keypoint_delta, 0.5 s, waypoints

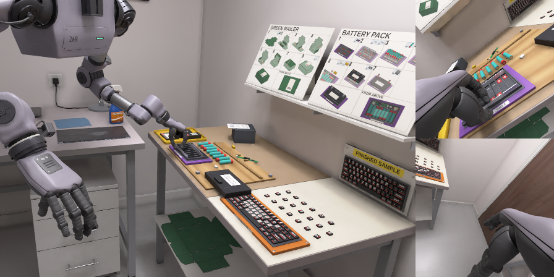R -253 377 592, 0 100 0, 92 0 -38, 96, tips 15 -12 123, 26 105 124, 5 106 125, -16 106 122, -40 102 103. L -100 536 1474, 6 100 2, -91 7 -41, 14, tips 15 -32 125, 22 -61 126, 5 -63 126, -11 -40 66, -27 -38 59. Base. Camera 593, 2 32 95, 100 -6 0

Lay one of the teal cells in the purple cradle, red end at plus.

R500500500 L513485516494499492497500506t500503500i500497500m500499499r500499499l500500500 B500500500
